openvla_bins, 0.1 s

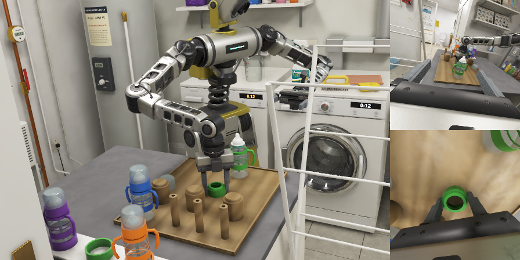R 67 182 1275, 7 93 35, 99 -12 10, 57. L 326 -92 1464, -57 34 -75, -82 -15 55, 110. Base. Camera 655, -8 -93 -36

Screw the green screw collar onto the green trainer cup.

128 123 127 128 126 128 109 128 128 128 128 128 128 254 128 128 128
